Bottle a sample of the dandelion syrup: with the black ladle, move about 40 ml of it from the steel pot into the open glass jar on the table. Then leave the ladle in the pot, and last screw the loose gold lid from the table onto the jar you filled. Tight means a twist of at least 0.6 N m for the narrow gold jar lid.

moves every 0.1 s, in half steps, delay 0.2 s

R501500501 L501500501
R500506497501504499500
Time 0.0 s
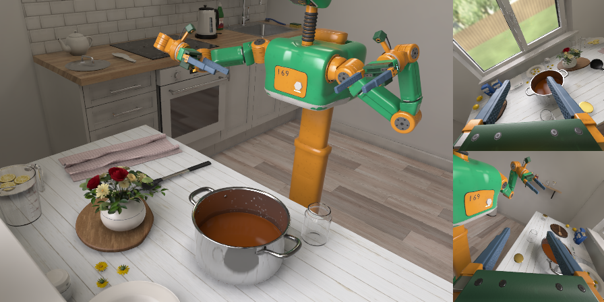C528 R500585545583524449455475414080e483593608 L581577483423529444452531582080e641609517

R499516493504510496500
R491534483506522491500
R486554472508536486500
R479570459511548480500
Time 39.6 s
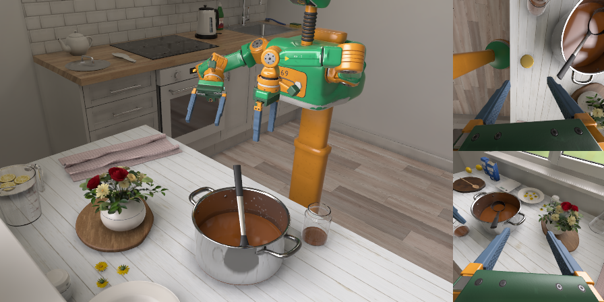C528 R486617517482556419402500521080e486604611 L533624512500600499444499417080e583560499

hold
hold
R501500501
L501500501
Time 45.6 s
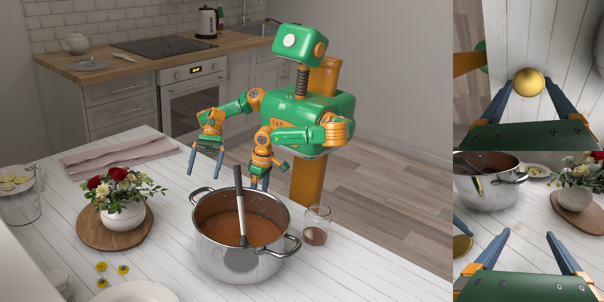C528 R486665517482556419402500521080e486653610 L534685512500600500444500417069e582613497

L503492500
L503484500
L506472500497498500500
L510462496496498499500
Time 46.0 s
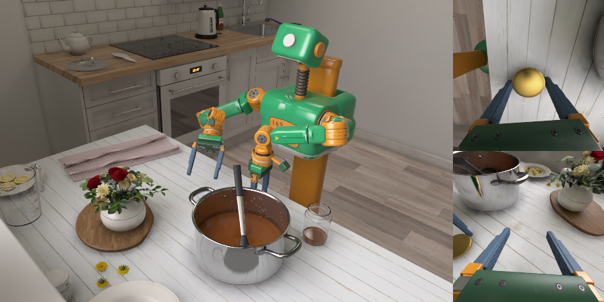C528 R486665517482556419402500521080e486653610 L534683512500600500444500417069e582613497

R511498500 L517458489491496494500
R524498496 L525458480487492490500e503468514
R544500490500498500500 L535460473482488487500
R564500484501496501500 L542462466479486485500
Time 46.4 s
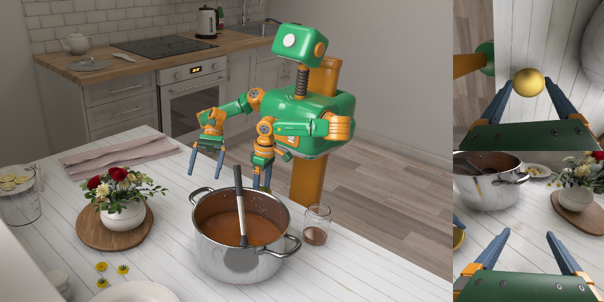C528 R488664516482556419402500521080e486653609 L537674509503600494447496415069e584607499

R582500480501496501500 L545460463479482485500
R593502477503494500500 L544456462483478486500
R600502475500492500500 L541452459487474490500
R602504474500490500500 L538450456493472493500
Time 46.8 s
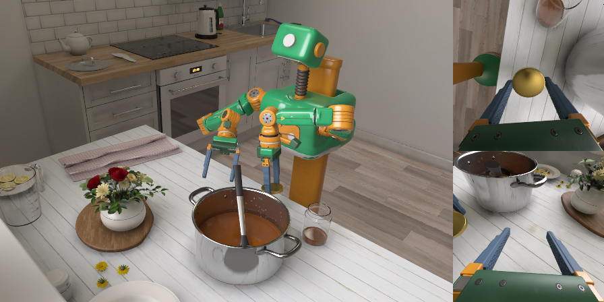C528 R504665512484557420402499519080e489655597 L546665501515597480458488410069e587602501

R600506473497486500500 L535452453499470499500
R599508471494482500500e542518449 L532458453503470506500
R596510465493478499500 L529468453506470511500
R596510460489472497500 L528474452509472514500
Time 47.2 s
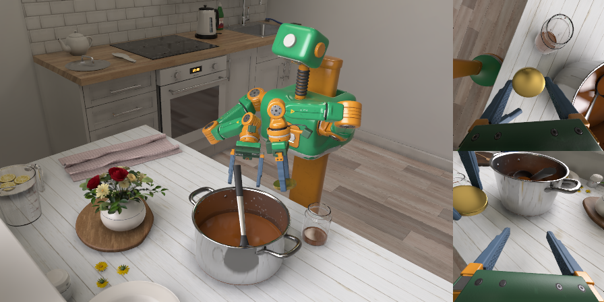C528 R525666505491555417401499510080e497658583 L552655491519597484478488403069e593600500

R592510453484466496500 L528480449510474515500
R587508449482464496500 L527484450509476517500e532508493
R585504446480462494500 L524488456509478517500e530508496
R582502446480460494500 L522490463507480516500
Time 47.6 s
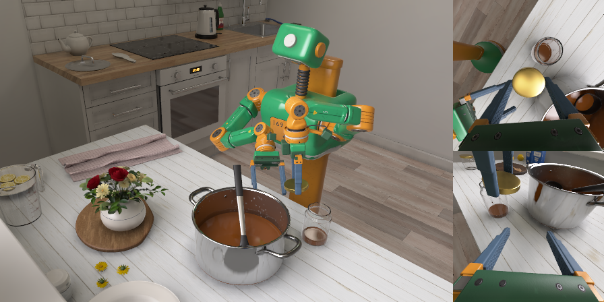C528 R545668494510547412401500489080e503661577 L558650480509599495499495400069e600602498

R573500449482460493500 L517494472506484511500
R561498456483464494500 L510498482501490507500
R541498470486474494500 L504500493500496503500
R524496484490484496500
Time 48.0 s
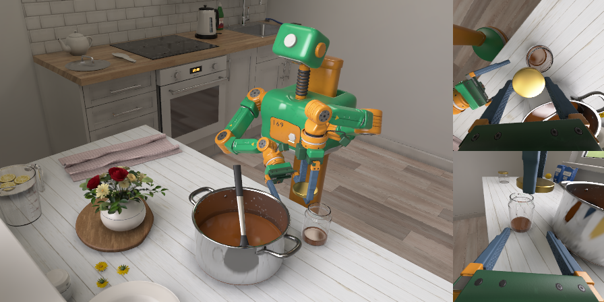C528 R561668483536535413408500462080e507659572 L561649474500600500510500401069e604604497

R510496496
hold
R499500501
hold
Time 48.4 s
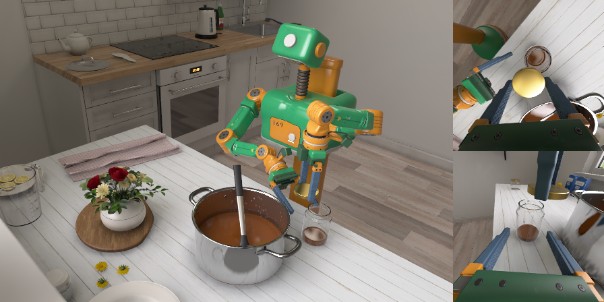C528 R564668480542531415410500456080e508658571 L561649473500600500510500401069e605604497

hold
hold
hold
R499500504 L499498504
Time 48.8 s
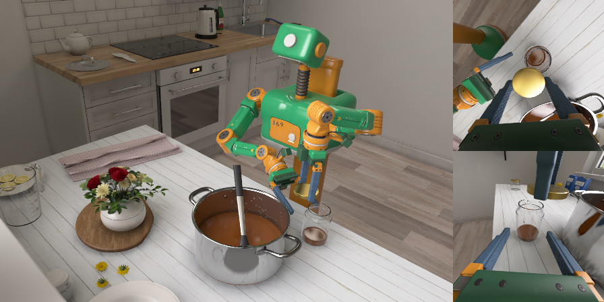C528 R564668480542531415410500456080e508658571 L561649473500600500511500401069e605604497

R497500506 L497498506
R497500506
hold
hold
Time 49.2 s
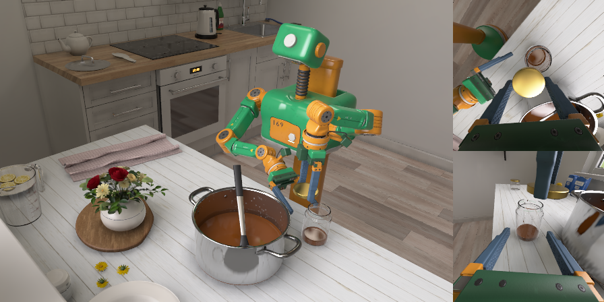C528 R564668480542531415410500456080e507658571 L561649474500600500510500401069e604604497

R504502493 L504500499500496500500
R510508484500502500500 L508504491500494500500
R515516470500504500500 L514508483500490500500
R520520460500506500500e538492473 L517514477499486499500
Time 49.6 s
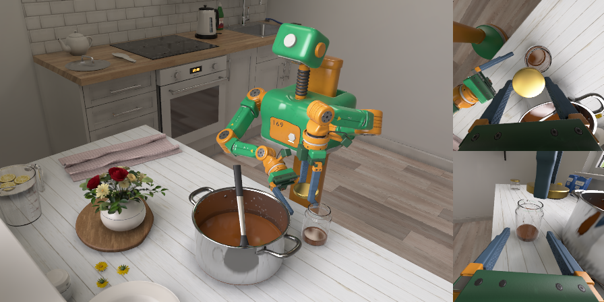C528 R565670478541531415410500456080e509658570 L562649472500600500514500401069e605604497

R521518459499506501500e541488470 L515520476499486499500
R520514463499506501500e539488474 L513522482499490501500
R515508467e535482476 L508516489499494501500
R511504472e530476476 L506510494499496499500
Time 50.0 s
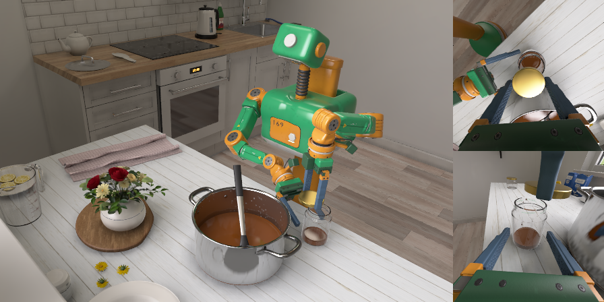C528 R569673469538531413409500459080e518656564 L565653467500600500522500402069e606606496

R508500480e524478481 L503506500
R504500487 L500502503
R503500494
hold
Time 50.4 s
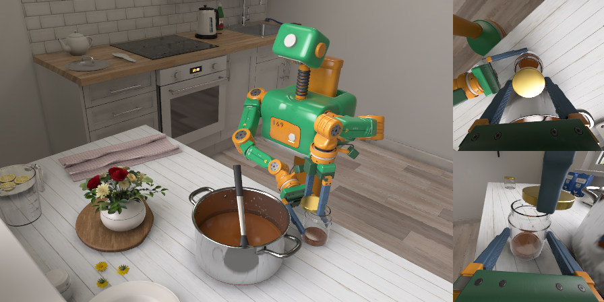C528 R571674464538531413408499460080e523652560 L566655466500600500523500403069e606607496

hold
R499498504500500500460
R499498504500500500460
R499498504499500499490
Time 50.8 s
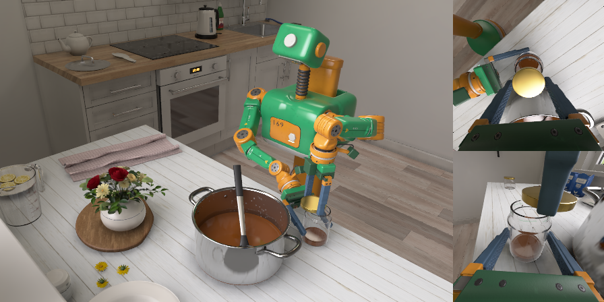C528 R571674463538531413408499460076e523652560 L566655466500600500523500403069e606607496

R499498504499500499490
R501498504500500500490
hold
hold
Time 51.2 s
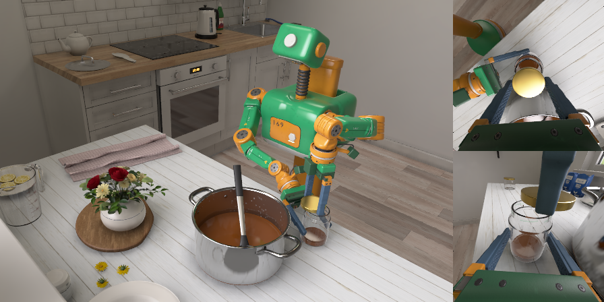C528 R571674463538531413408500460076e523652560 L566655466500600500523500403069e606607496

hold
hold
hold
hold
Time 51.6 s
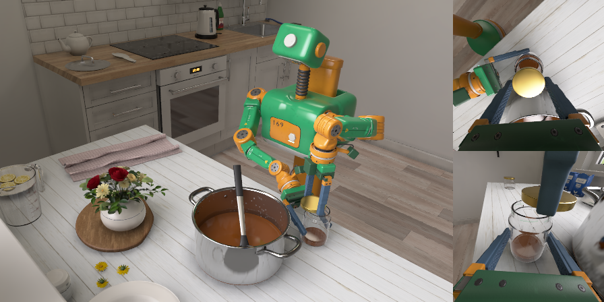C528 R571674463538531413408500460076e523652560 L566655466500600500523500403069e606607496

hold
R501498504
R503498506
hold
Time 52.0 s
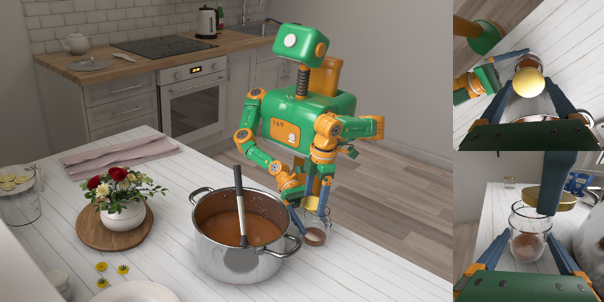C528 R571674463538531413408500460076e523652560 L566655466500600500523500403069e606607496

hold
hold
L507502504
L514506506
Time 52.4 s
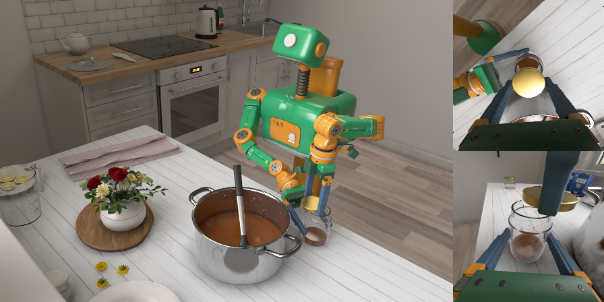C528 R572674463538531413408500460076e523652560 L566655466500600500523500403069e606607496

L521510507
L523512506
L516512504
L507512504
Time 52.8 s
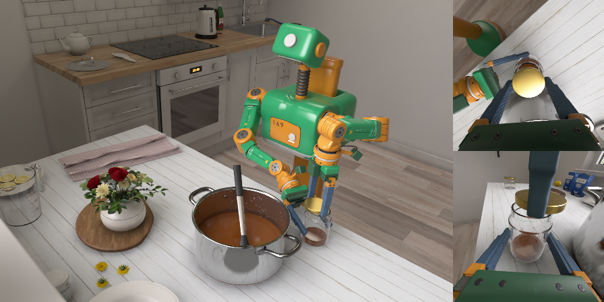C528 R572674463538531413408500460076e523652560 L570657467500600500523500403069e611609496

L501510504
L500506506
hold
L500500503
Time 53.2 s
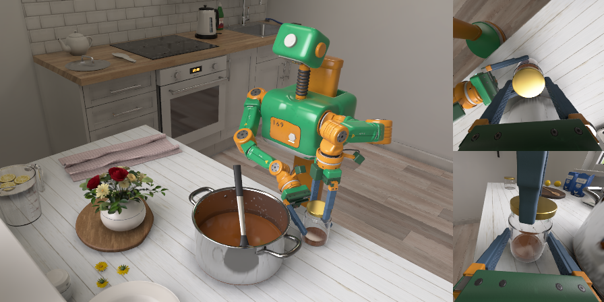C528 R572674463538531413408500460076e523652560 L570659467500600500523500403069e612610495

hold
hold
L501502504
L501504504
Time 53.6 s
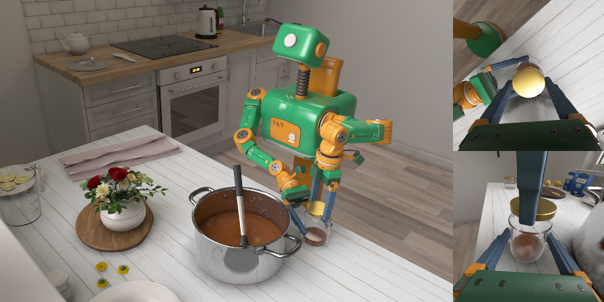C528 R572674463538531413408500460076e523652560 L570659467500600500523500403069e612610495

L501504504
L501504504500506500500
L500502503499540501500
L500504503500576500500
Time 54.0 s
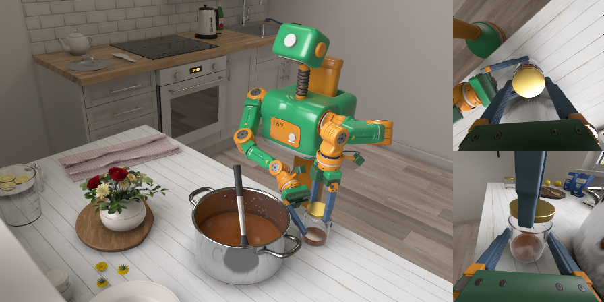C528 R572674464538531413408500460076e523652560 L571660467500600500522500402069e612610495

L500504503500594500500e497502500
L500504503499598501500
L500504503499600501500
L500504503497598500500
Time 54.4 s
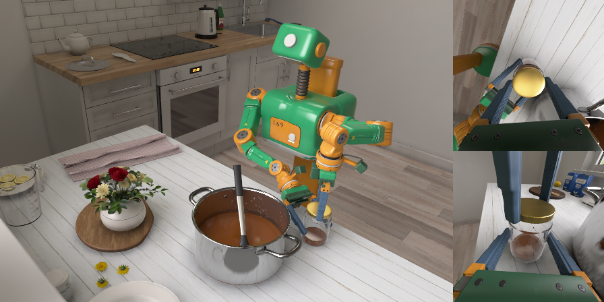C528 R572674464538531413408499460076e523653560 L570660467500600500452500412069e612611495

L500504503497598500500
L500502503497600500500e499500499
L501502501499600501500
L501502504497594500500
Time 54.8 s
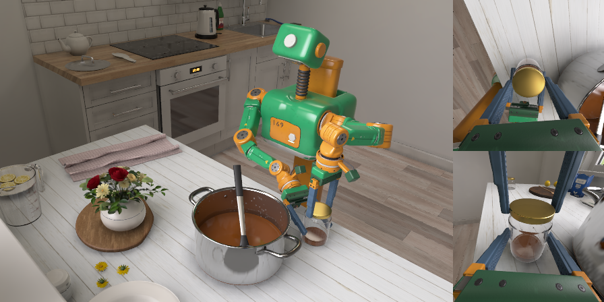C528 R571674463537531412408499461076e523653560 L570660467500600500406500465069e612612495

L503502506497562500500
L503502506500528500500
R500500506
hold
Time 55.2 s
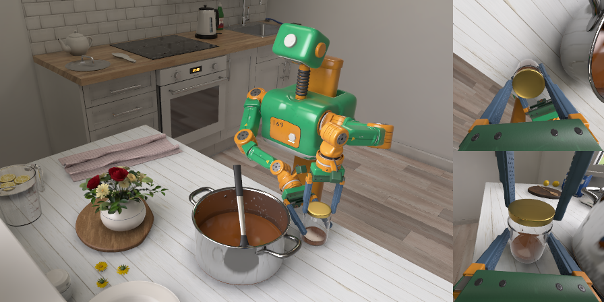C528 R571674463535531412407499462075e524653560 L570660466499600500400499497068e612613494

L503504506500510497500
L503504506500526497500
L503504506500542497500
L506504506500534497500
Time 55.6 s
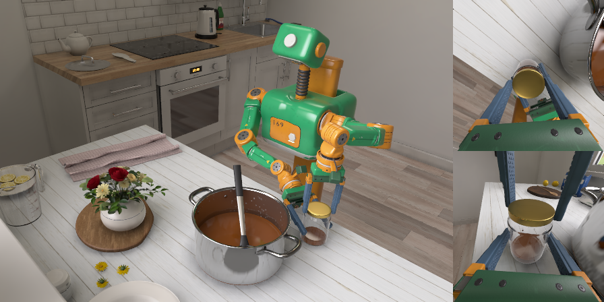C528 R571674463535531412407499462075e524653560 L570660467499600500400499503068e612613494

R501500507500494500490
R499500504500498500490
R499500504499498499490
L504502501
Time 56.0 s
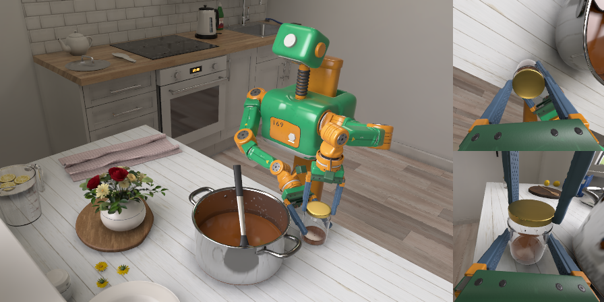C528 R572674463537531412408499461073e524653560 L570660467499600500401499516068e612613494

hold
R499500504500496500500
hold
hold
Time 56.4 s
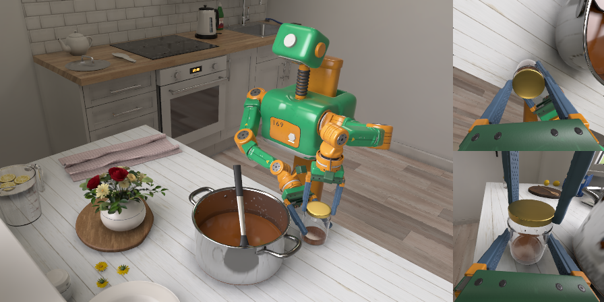C528 R572674463537531412408499461073e524653560 L570660467499600501401499516068e612613494

L504502504499518499500
L504502504499530499500
L504504504499528496500
R500500508
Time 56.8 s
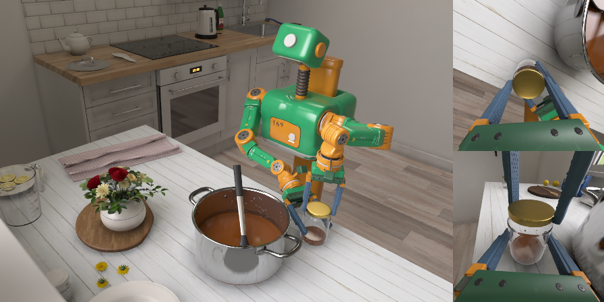C528 R571674463535531412407498463073e525653560 L570660467498600500403498523069e612613494

hold
hold
L507500504500510497511
R500500508500494497510 L507498504
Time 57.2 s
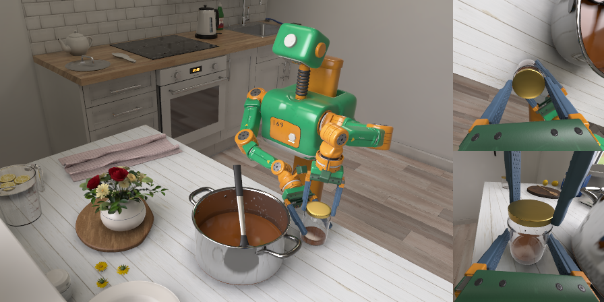C528 R571674463535531412407499463073e524653560 L570660467499600500403499526068e612613494

hold
R500500506500498500500
hold
L500498503
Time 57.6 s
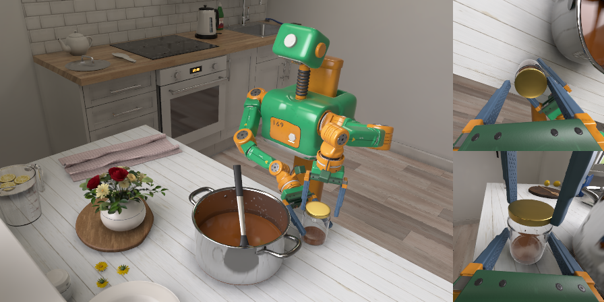C528 R571674463538531413408500460080e523653560 L570660467500600500404500530079e612613494

L500492503
R501498504 L499482504
R497498511 L500464506
R493498521 L501448504
